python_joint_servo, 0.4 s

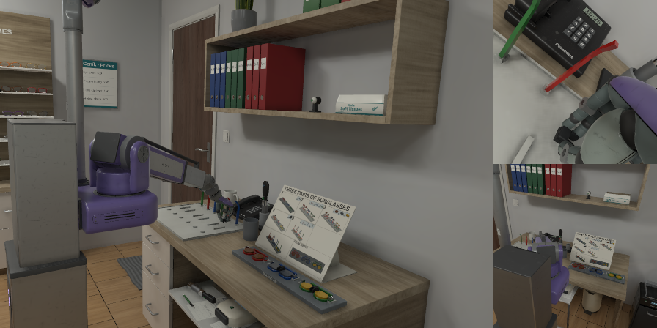R joints -34 71 174 -30 -44 54, 677 357 44, 0 1 -100, 100 -5 0, 13, tips 15 34 122, 24 62 123, 6 62 123, -8 28 65, -17 31 57. Torso joints 706. Base. Camera -307 -1211 618, 57 81 -15, 82 -57 4
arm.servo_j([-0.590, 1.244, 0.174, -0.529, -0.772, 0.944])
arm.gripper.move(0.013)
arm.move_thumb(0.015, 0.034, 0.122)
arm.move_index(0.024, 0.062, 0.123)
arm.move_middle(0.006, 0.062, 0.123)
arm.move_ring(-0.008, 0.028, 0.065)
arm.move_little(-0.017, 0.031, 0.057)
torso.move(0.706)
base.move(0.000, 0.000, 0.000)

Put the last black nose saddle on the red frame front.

arm.servo_j([-0.591, 1.212, 0.101, -0.665, -0.905, 1.291])
arm.gripper.move(0.000)
arm.move_thumb(0.016, 0.041, 0.119)
arm.move_index(0.023, 0.057, 0.122)
arm.move_middle(0.006, 0.058, 0.121)
arm.move_ring(-0.008, 0.028, 0.062)
arm.move_little(-0.016, 0.030, 0.058)
